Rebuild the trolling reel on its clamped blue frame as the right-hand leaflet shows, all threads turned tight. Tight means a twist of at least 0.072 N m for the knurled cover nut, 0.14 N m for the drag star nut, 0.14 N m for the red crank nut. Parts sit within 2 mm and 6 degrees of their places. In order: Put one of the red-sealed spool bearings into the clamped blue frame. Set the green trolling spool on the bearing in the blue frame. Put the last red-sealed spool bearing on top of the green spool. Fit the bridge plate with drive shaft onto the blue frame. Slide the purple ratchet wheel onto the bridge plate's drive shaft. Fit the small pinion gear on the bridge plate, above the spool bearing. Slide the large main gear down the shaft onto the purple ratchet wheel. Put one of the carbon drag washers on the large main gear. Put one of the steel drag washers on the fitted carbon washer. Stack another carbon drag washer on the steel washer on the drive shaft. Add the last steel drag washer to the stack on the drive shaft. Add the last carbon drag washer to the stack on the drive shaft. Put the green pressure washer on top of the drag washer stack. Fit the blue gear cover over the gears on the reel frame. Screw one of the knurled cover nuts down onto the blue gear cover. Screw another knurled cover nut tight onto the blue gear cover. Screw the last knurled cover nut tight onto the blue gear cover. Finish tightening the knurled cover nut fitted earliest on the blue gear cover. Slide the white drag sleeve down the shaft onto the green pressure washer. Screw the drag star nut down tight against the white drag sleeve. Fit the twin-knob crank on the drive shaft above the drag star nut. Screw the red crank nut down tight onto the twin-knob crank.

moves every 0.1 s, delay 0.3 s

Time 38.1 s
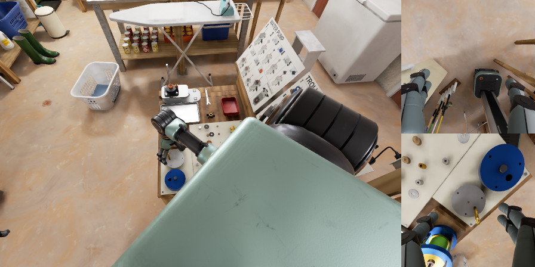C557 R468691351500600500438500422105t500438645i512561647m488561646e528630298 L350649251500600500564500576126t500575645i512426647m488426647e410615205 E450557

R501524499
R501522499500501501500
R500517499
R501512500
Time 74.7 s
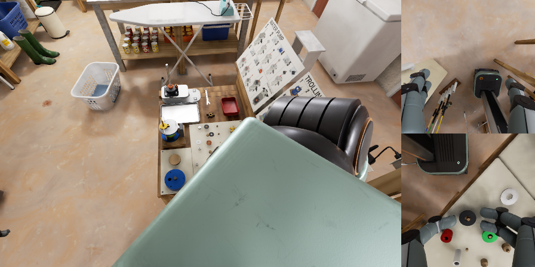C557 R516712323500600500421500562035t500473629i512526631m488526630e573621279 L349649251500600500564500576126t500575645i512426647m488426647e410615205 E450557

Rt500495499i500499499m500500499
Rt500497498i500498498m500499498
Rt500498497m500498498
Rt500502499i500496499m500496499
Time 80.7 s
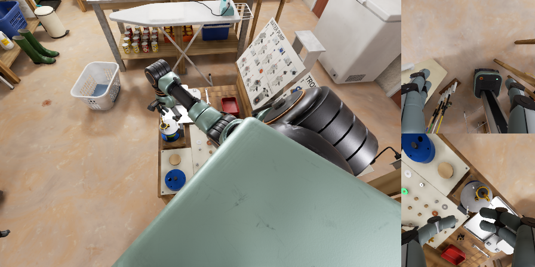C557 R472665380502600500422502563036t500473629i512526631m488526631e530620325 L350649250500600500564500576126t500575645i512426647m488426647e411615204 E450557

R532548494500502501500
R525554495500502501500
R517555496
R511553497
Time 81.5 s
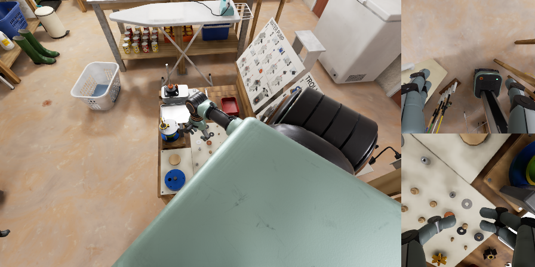C557 R497704376501600499425501566036t500473629i512526631m488526631e546623317 L350649251500600500564500576126t500575645i512426647m488426647e410615205 E450557

R501499499
hold
R501500500
R500504500
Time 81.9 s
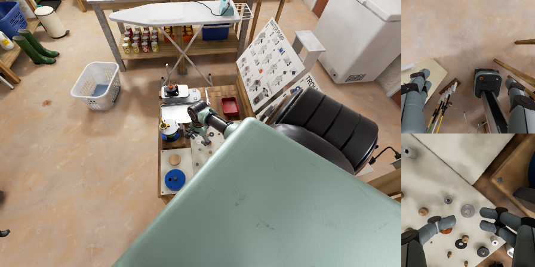C557 R497708376500600500425500566036t500473629i512526631m488526631e545624317 L350649251500600500564500576126t500575645i512426647m488426647e410615205 E450557

R499509499
R500511498
R501510499
R501506500
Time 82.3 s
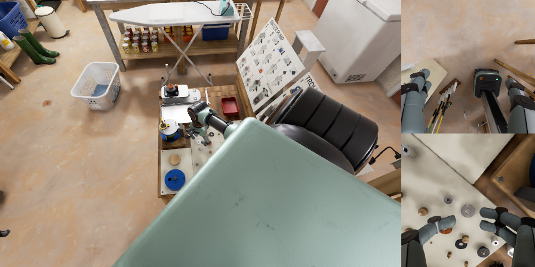C557 R497709376500600500425499566036t500473629i512526631m488526631e543624317 L350649251500600500564500576126t500575645i512426647m488426647e410615205 E450557

R500503500
hold
hold
hold
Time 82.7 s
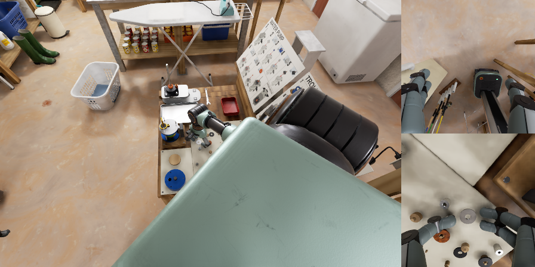C557 R497713376500600500425500566036t500473629i512526631m488526631e541624317 L350649251500600500564500576126t500575645i512426647m488426647e410615205 E450557

Rt500511500i500491500m500491500
Rt500514500i500488500m500488500
Rt500512500i500488500m500488500
Rt500499499i500500499m500500499
Rt500500497i500499497m500499497
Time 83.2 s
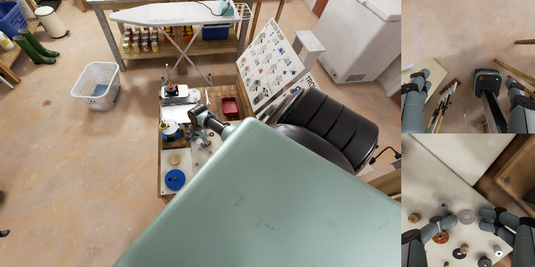C557 R497713376500600500425500566021t500481629i512519631m488519631e541624317 L350649251500600500564500576126t500575645i512426647m488426647e410615205 E450557

hold
Rt500502499i500498499m500498499
R501499499
R501495499
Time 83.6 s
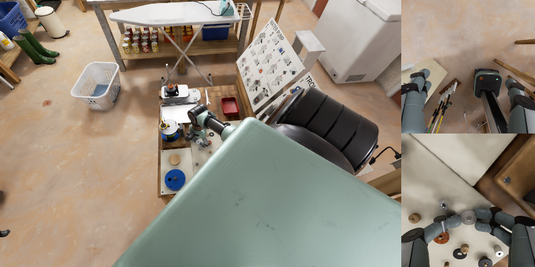C557 R497713376500600500425500566020t500481628i512518630m488518630e541624317 L350649251500600500564500576126t500575645i512426647m488426647e410615205 E450557

R501487499t500503499i500498500
R499474500m500498500
R497461500
R492451501i500497499m500497499
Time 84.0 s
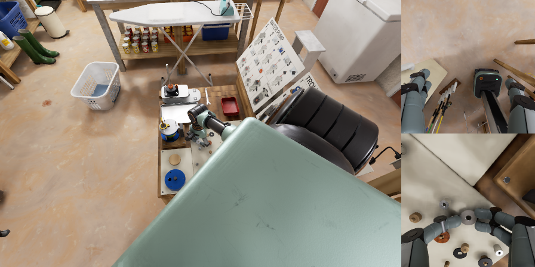C557 R497710376500600500425500566019t500481629i512518630m488518630e543624317 L350649251500600500564500576126t500575645i512426647m488426647e410615205 E450557

R484445502499499499500
R475445504499498499500
R465446506500497500500
R457455507
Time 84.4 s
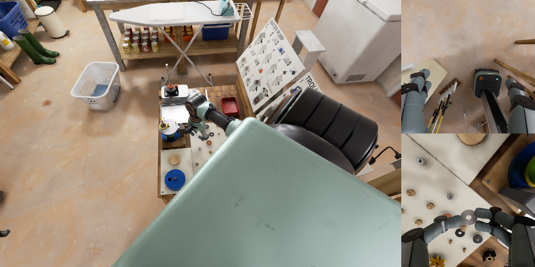C557 R492690377500600500424500565019t500481629i512518631m488517631e547622319 L350649251500600500564500576126t500575645i512426647m488426647e410615205 E450557

R450462509499498500500
R447472509499498500500
R444481509500498500500
R451491507
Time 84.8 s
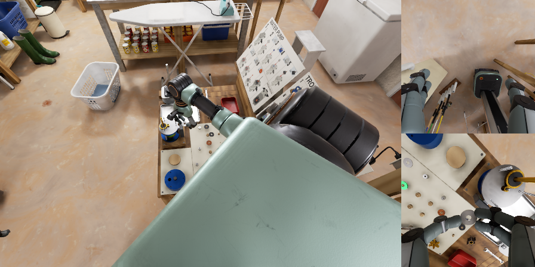C557 R476674380500600500422500563019t500481629i512518631m488517631e533621324 L350649251500600500564500576126t500575645i512426647m488426647e410615205 E450557

R466499505
R482502502
R494501501
hold
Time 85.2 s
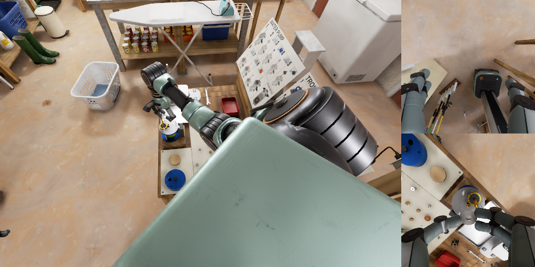C557 R457669384500600499421501561019t500481629i512518631m488517631e512615326 L350649251500600500564500576126t500575645i512426647m488426647e411615205 E450557

hold
hold
R501500498
R502502498
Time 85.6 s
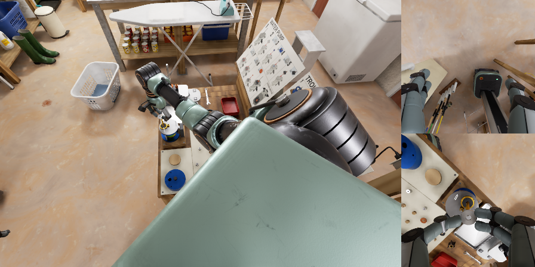C557 R454670384500600500421500561019t500481629i512518631m488517631e509614326 L350649250500600500564500576126t500575645i512426647m488426647e410615204 E450557

R502504498
R502506499
R501509499
R501511499
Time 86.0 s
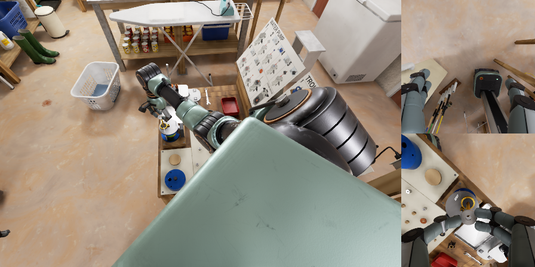C557 R455671384500600500421500561019t500481629i512518631m488517631e510615326 L350649250500600500564500576126t500575645i512426647m488426647e410615205 E450557

R501513499
R501514499
R501517499
R501519499
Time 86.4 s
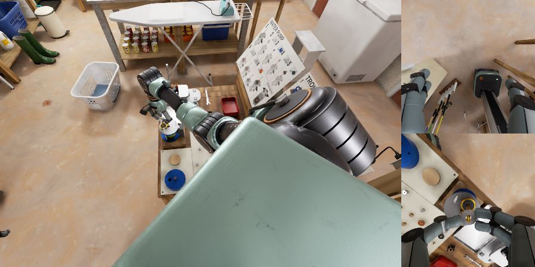C557 R455676384500600500421500561019t500481629i512518631m488517631e510615326 L350649250500600500564500576126t500575645i512426647m488426647e410615205 E450557

R502519500
R501516500
R501509500
hold
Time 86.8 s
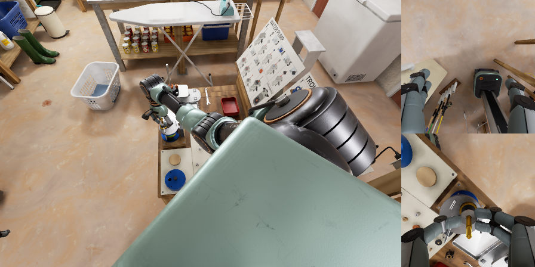C557 R455684384500600500421500561019t500481629i512518631m488517631e508614325 L350649250500600500564500576126t500575645i512426647m488426647e410615205 E450557

hold
hold
Rt500502499m500498499
R501496499t500501500i500499500m500499500
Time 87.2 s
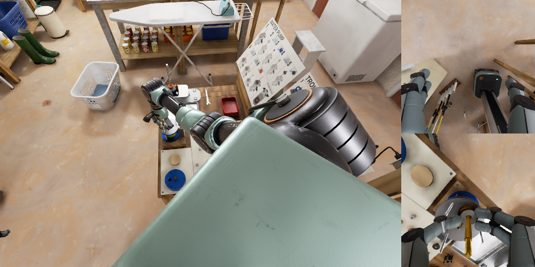C557 R455687384500600500421500561019t500481629i512517631m488517631e508614326 L350649250500600500564500576126t500575645i512426647m488426647e410615205 E450557

R501486499t500499500i500501500m500501500
R501475499t500498500i500503500m500503500
R501467499t500496500i500504500m500504500
R503464499t500492500i500508500m500508500
R508471501499501500500
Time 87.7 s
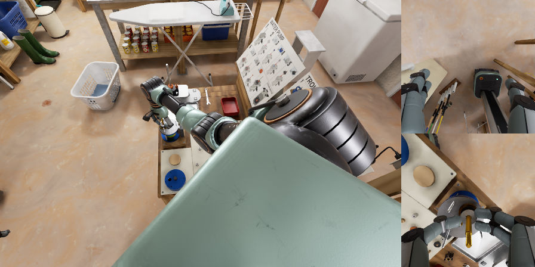C557 R455681384500600500421500561021t500480629i512518631m488518631e509615325 L350649250500600500564500576126t500575645i512426647m488426647e410615204 E450557

R516483503t500496500
R529497508500502500500
R541508512500502500500
R551517514500503500500
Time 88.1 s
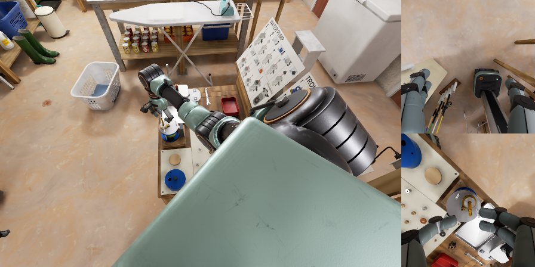C557 R458670385500600500422500562035t500473629i512526631m488525631e513615327 L350649251500600500564500576126t500575645i512426647m488426647e410615205 E450557

R553523515500503500500
R551528514500503500500
R549530513500503500500
R548533513500503500500
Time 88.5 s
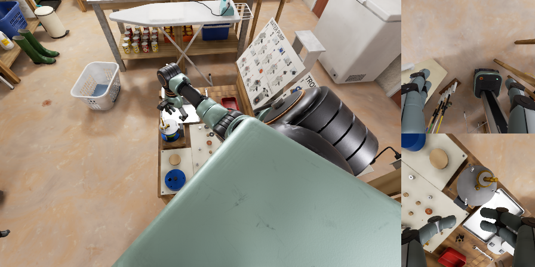C557 R479678391500600500424500565036t500473629i512526631m488526631e528617329 L350649250500600500564500576126t500575645i512426647m488426647e410615204 E450557

R545535512500503500500
R542538511500503500500
R536538509
R524532506
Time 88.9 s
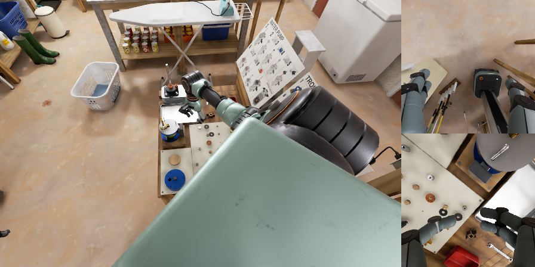C557 R497691396500600499427501568036t500473629i512526631m488526631e539615331 L350649251500600500564500576126t500575645i512426647m488426647e410615205 E450557

R513524503501500500500
R504512500
hold
R501499498
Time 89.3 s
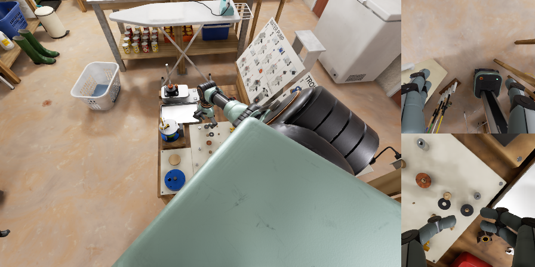C557 R507705399500600499428500569036t500473629i512526631m488526631e538614333 L350649250500600500564500576126t500575645i512426647m488426647e410615204 E450557

R501499498
R501500499
R500504499
R500509498
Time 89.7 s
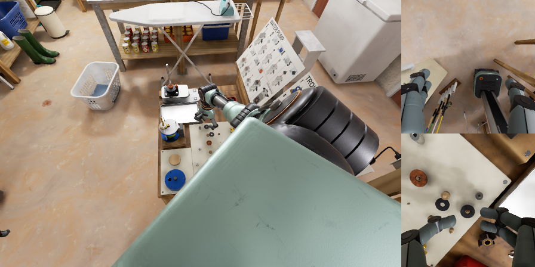C557 R508706399500600500428500569036t500473629i512526631m488526631e537614333 L350649251500600500564500576126t500575645i512426647m488426647e410615205 E450557

R499510498
R500509499
R501506499501500500500
R501503498
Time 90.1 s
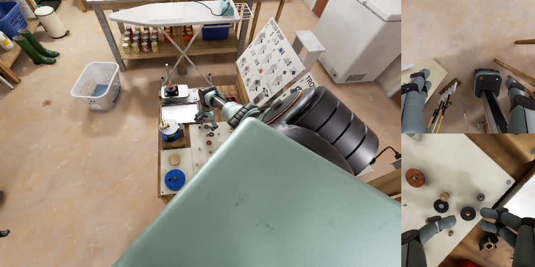C557 R508710399500600499428500569036t500473629i512526631m488526631e534613334 L350649250500600500564500576126t500575645i512426647m488426647e410615205 E450557

hold
hold
hold
hold
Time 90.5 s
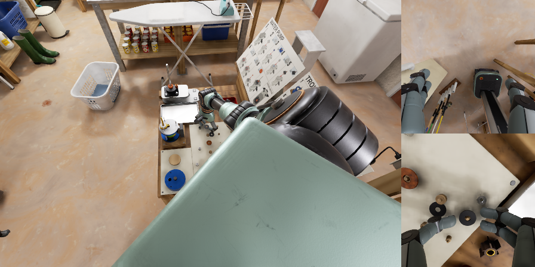C557 R508712399500600500428500569036t500473629i512526631m488526631e532613334 L350649250500600500564500576126t500575645i512426647m488426647e410615205 E450557

hold
hold
R500498498
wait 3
Rt500510500i500492500m500492500
Rt500513500i500488500m500488500
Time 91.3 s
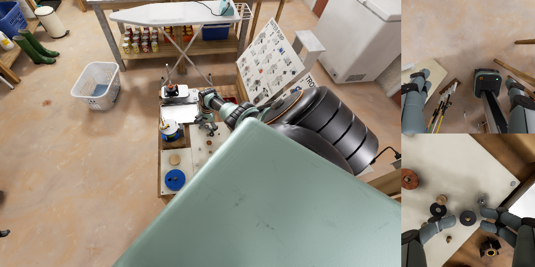C557 R508712399500600500428500569036t500473629i512526631m488526631e533613334 L350649250500600500564500576126t500575645i512426647m488426647e410615205 E450557

Ri500488500m500488500
Rt500507500i500495500m500495500
Rt500495499i500500499m500499499
Rt500497498i500499498m500498498
Rt500498498
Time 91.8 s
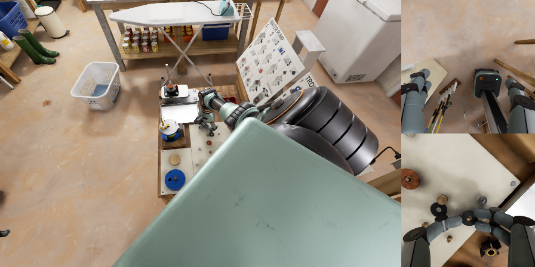C557 R508711399500600500428500569017t500482631i512516631m488517632e533613335 L350649251500600500564500576126t500575645i512426647m488426647e410615205 E450557

Rt500502499i500496499m500496499
hold
hold
Rt500503499
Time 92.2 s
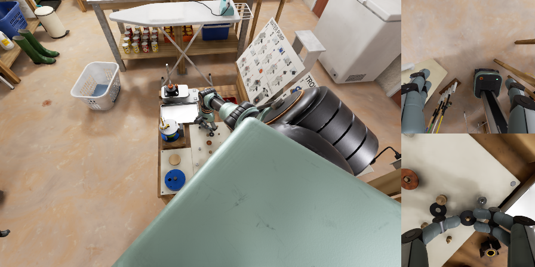C557 R507712399500600500428500569018t500480629i512515630m488515630e533613334 L350649250500600500564500576126t500575645i512426647m488426647e410615204 E450557

Ri500497499m500497499
R500495499
R500489499t500502500i500498500m500498500
R497478499
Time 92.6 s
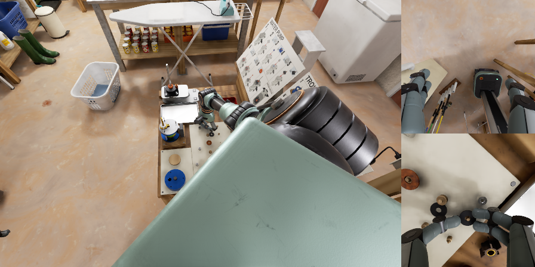C557 R508711399500600500428500569017t500480629i512514630m488514630e533613334 L350649251500600500564500576126t500575645i512426647m488426647e410615205 E450557

R493466497t500502499
R484458494500499500500i500498499
R473454490500498500500t500503498
R463454488500497500500m500498499
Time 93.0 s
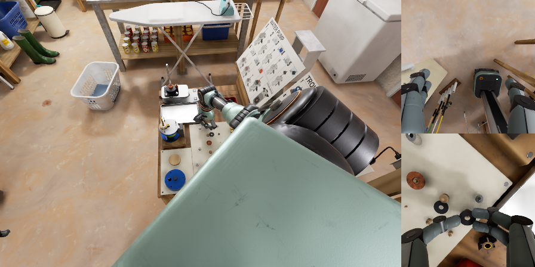C557 R506703399500600500428500569017t500480630i512514631m488514631e539615332 L350649250500600500564500576126t500575645i512426647m488426647e410615204 E450557

R458458487499497500500i500497499
R454461487499497500500
R453465486500496500500
R450468485500496500500t500503499
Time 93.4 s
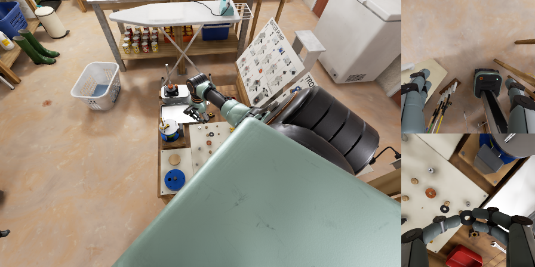C557 R492685395500600501426500567017t500480629i512514631m488514631e539616330 L350649251500600500564500576126t500575645i512426647m488426647e410615205 E450557

R451472484500497500500t500502499i500498499
R451477485500497500500
R452483485
R462492488
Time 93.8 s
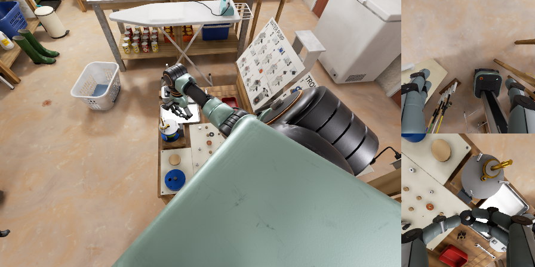C557 R469671388500600501422500563017t500480629i512514631m488514631e525617329 L350649251500600500564500576126t500575645i512426647m488426647e410615205 E450557

R476501492
R488505495
hold
R501500499
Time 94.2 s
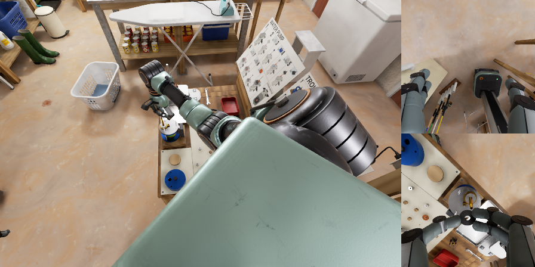C557 R456669384500600500421500562017t500480629i512514631m488514631e511615326 L350649251500600500564500576126t500575645i512426647m488426647e411615205 E450557

R502500500
hold
hold
hold
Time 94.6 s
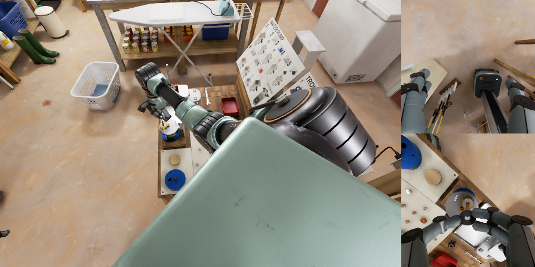C557 R454670384500600500421500562017t500480629i512514631m488514631e510614326 L350649250500600500564500576126t500575645i512426647m488426647e410615205 E450557

hold
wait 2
R502501499499500500500
R502503499498500500500
R501507500
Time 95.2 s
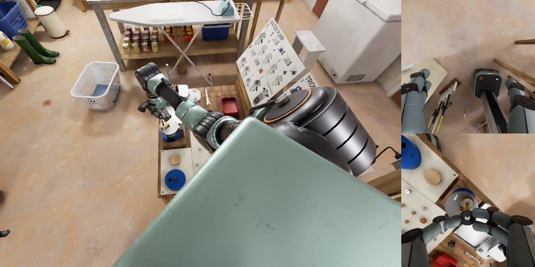C557 R454670384500600500421500562017t500480629i512514631m488514631e510614326 L350649250500600500564500576126t500575645i512426647m488426647e410615205 E450557

R500510500
R501513499
R501514499
R501518498
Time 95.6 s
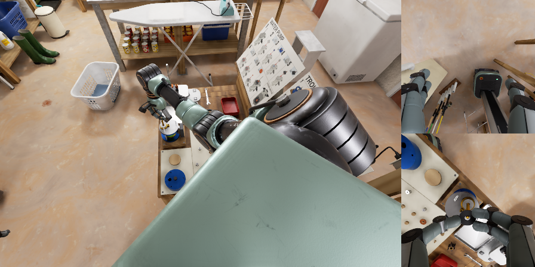C557 R454673384500600498421501562017t500480629i512514631m488514631e509614326 L350649250500600500564500576126t500575645i512426647m488426647e410615205 E450557

R501521499
R501521499
R501518499
R501511499
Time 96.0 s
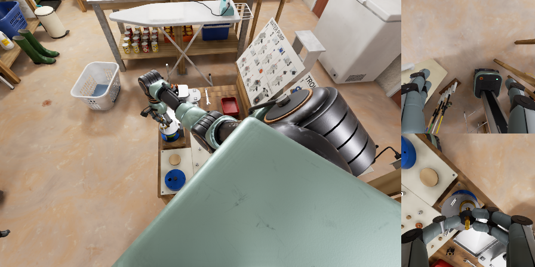C557 R454682384500600498421501562017t500480629i512514631m488514631e508614326 L350649250500600500564500576126t500575645i512426647m488426647e410615205 E450557

hold
hold
hold
R501498499t500501500m500499500
